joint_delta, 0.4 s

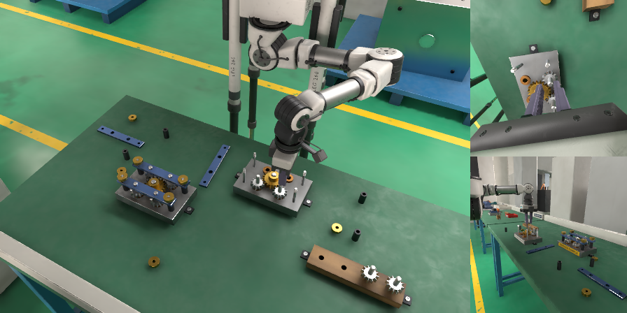R joints -81 99 81 117 78 94 57, 638 156 113, 0 0 -100, 100 -8 0, 21. Torso joints 622. Base. Camera 1297 241 887, -65 -22 -73, -31 95 -1

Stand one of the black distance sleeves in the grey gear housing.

R421492486479503520610510
